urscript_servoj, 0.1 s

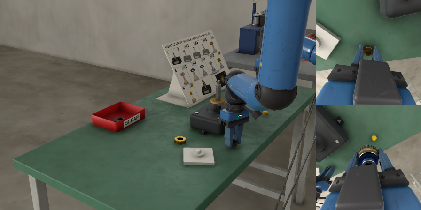R joints -3 11 88 0 -100 2, 508 -196 131, 0 0 -100, 1 -100 0, 57. L joints -25 -3 86 0 -83 25, 377 77 22, 0 0 -100, 0 -100 0, 29. Torso joints 842. Base. Camera -528 917 650, 80 -47 -37, -51 -86 -1
servoj([-0.0462, 0.1993, 1.5386, -0.0010, -1.7372, 0.0392]) # right
rq_move(99) # right
servoj([-0.4321, -0.0571, 1.5037, 0.0047, -1.4444, 0.4290]) # left
rq_move(178) # left
set_torso([0.842])
set_base([0.000, 0.000, 0.0000])

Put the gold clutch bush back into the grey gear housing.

servoj([-0.0462, 0.1989, 1.5434, -0.0010, -1.7411, 0.0392]) # right
rq_move(126) # right
servoj([-0.4298, -0.0517, 1.6169, 0.0045, -1.5643, 0.4274]) # left
rq_move(252) # left
